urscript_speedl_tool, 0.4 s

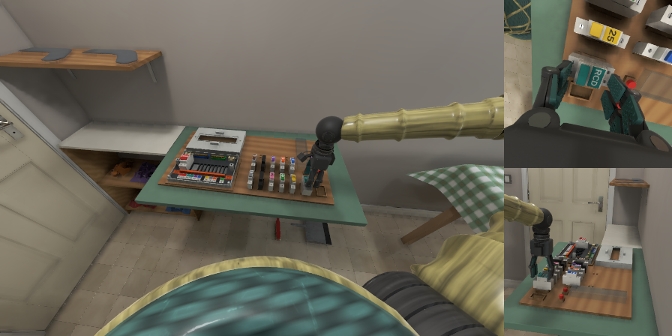R 248 531 456, 0 100 0, 14 0 99, 60. Base. Head -12 46. Camera 627, 0 72 69, 100 0 0

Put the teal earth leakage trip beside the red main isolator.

speedl(in_tool([-0.002, -0.001, 0.022, 0.00, 0.00, 0.00]), a=5)
rq_move(119)
set_base([0.000, 0.000, 0.000])
set_head([0.00, 0.00])
